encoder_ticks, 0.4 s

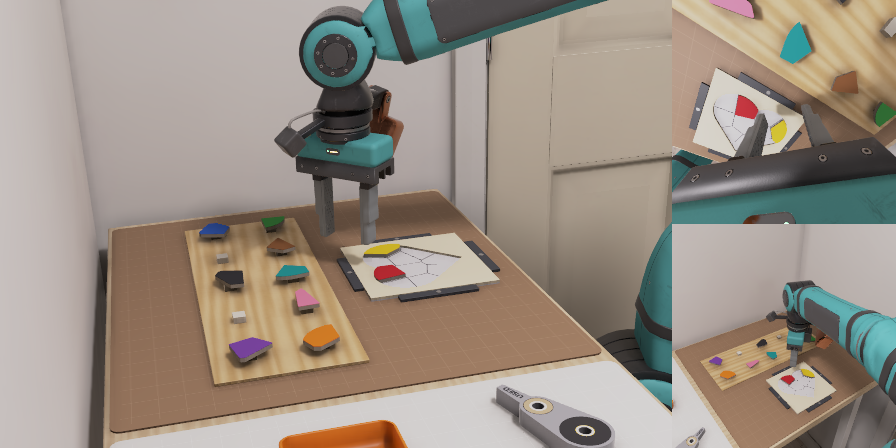R joints 39 -22 129 -1 73 116, 337 -229 48, -1 -1 -100, 42 -91 1, 49. Camera 895 640 457, -49 -79 -36, -84 54 -5
2495,1798,3513,2039,2879,3372,49

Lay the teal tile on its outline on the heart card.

2417,1871,3461,2046,2860,3263,49
